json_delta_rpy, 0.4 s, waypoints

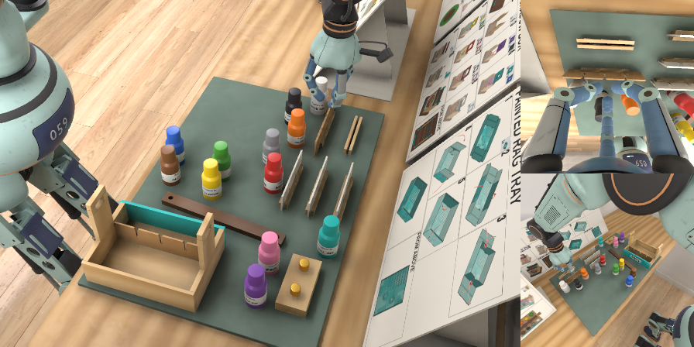R 585 150 105, -1 0 -100, -52 -85 1, 17, tips 0 -16 146, 15 8 146, -14 9 147. Base. Camera 676 -772 821, -17 68 -72, 97 26 2

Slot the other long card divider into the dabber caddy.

{"arm": {"position": {"x": 1.8, "y": 4.1, "z": -59.2}, "rotation": {"roll": 0.6, "pitch": -0.5, "yaw": -2.5}, "thumb": {"thumb_x": 0.0, "thumb_y": -0.7, "thumb_z": -0.1}, "index": {"index_x": 0.3, "index_y": 0.1, "index_z": 0.1}, "middle": {"middle_x": -0.3, "middle_y": 0.2, "middle_z": 0.1}}}
